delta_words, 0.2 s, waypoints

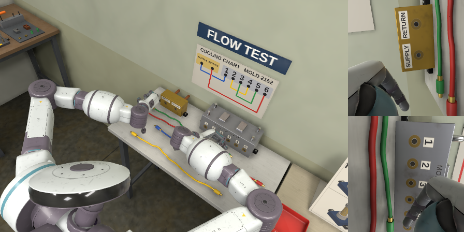R 311 1030 727, 79 49 -38, 46 -7 88, 11, tips 21 36 153, 23 80 155, 8 54 93. L -99 990 1030, -45 44 78, -81 16 -56, 13, tips 22 -35 153, 23 -81 154, 9 -55 93. Base. Camera 1080, 5 74 67, 100 -7 0

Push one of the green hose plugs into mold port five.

R up 1 tipaway 0 open 1t500500500i500501500m500500500 L right 24 down 25 near 12 tipnear 4 ccw 6 tipleft 2t500500500i500499500m499500500 B500500500
